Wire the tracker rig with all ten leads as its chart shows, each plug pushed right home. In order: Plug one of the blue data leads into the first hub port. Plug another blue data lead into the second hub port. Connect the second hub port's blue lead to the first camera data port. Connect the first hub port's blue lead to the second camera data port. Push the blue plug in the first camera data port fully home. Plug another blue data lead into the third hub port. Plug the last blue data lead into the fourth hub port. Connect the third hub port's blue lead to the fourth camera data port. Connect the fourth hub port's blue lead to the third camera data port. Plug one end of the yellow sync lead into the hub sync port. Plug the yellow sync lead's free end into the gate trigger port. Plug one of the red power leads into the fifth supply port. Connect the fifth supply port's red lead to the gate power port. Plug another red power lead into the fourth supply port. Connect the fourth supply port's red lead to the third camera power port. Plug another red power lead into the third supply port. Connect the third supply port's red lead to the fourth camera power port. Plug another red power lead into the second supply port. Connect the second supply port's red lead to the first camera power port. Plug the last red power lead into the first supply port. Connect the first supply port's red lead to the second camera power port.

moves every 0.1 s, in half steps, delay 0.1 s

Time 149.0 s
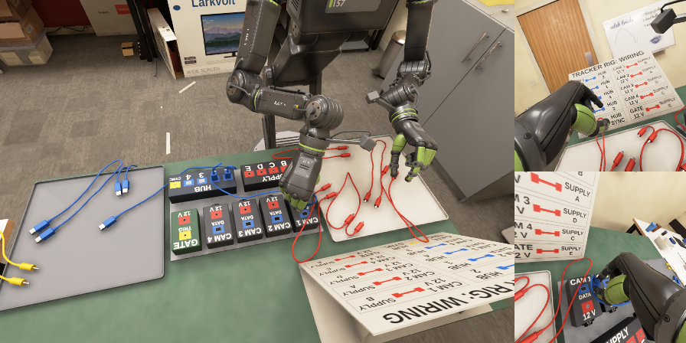C555 R534628317512599488448496415003t512534624i516558625m506545563r490543556l478542551e497609401 L594616333478568430474565572014t515473625i515432626m506456574r490460566l478461559e644618445

R508502505486530485500
R508500505486530485500
R508500505484530486500
R505500504484530486500
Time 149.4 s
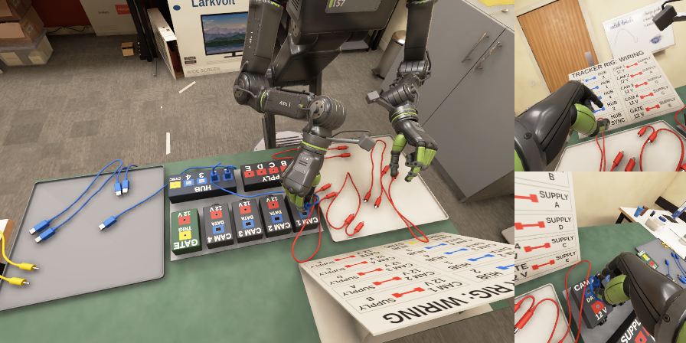C555 R536628317519595476432495427003t512534624i516558625m506545563r490543556l478542551e501612404 L594616333478568430474565572014t515473625i515432626m506456574r490460566l478461559e644618445

R506500506483530487500e518512517
R505500504481530488500
R503500505482530490500e514506510
R503500505482530490500e505502504
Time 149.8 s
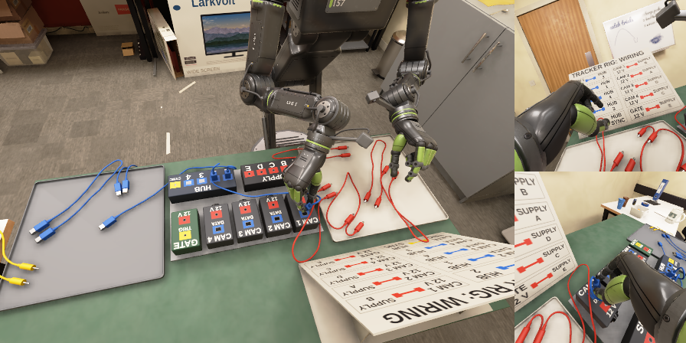C555 R537629317521589460416495445003t511534624i516558625m506545563r490543556l478542551e505615408 L594616333478568430474565572014t515473625i515432626m506456574r490460566l478461559e644618445

R503500505482530490500
R503502505481530493500e509502499
R506500506481530493500e506498494
R503500505482526494500
